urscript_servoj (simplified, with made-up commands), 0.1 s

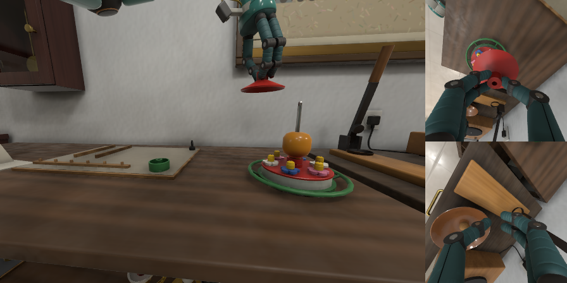R joints 131 66 -100 63 -56 68 134, 694 -243 160, 25 31 -92, 37 85 39, 15, tips 0 -17 145, 12 16 147, -12 16 147. L joints 135 69 -76 101 -69 90 113, 515 130 241, 15 -14 -98, 65 76 -1, 14, tips 0 16 144, 12 -15 146, -12 -16 146. Torso joints 366. Base. Head 31 10. Camera 172 48 145, 84 51 -17, 52 -85 0
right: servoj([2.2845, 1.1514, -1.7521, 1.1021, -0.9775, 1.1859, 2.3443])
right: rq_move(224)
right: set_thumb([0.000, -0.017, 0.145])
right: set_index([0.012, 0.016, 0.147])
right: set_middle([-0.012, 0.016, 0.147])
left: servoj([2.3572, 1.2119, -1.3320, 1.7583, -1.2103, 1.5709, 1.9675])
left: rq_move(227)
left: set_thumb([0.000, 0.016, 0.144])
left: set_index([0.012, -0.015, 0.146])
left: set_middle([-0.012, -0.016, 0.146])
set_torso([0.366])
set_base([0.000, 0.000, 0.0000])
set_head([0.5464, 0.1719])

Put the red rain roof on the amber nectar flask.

right: servoj([2.2842, 1.1516, -1.7520, 1.1034, -0.9774, 1.1850, 2.3450])
left: servoj([2.3815, 1.0779, -1.3652, 1.6717, -1.2299, 1.5367, 2.0070])
left: rq_move(255)
left: set_thumb([0.000, 0.001, 0.138])
left: set_index([0.012, -0.004, 0.141])
left: set_middle([-0.012, -0.005, 0.141])
set_head([0.5443, 0.1719])
